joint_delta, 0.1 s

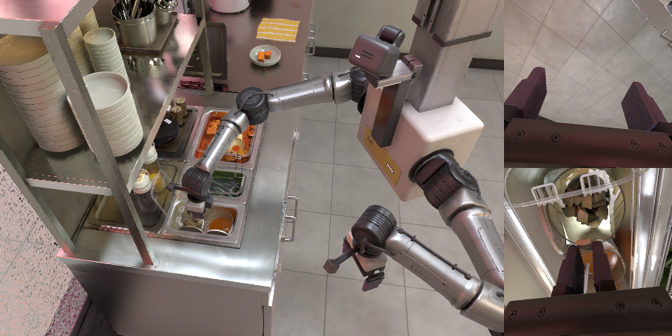R joints 80 19 -97 61 82 -76 73, 662 -135 39, 7 -4 -100, -48 -88 0, 14. L joints 122 76 -102 133 109 -98 58, 341 334 294, 0 0 -100, 0 -100 0, 94. Torso joints 343. Base. Camera 722 725 1234, -19 -63 -76, -95 31 -3

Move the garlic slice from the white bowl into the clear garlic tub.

R479487496466482525483499 B500500500
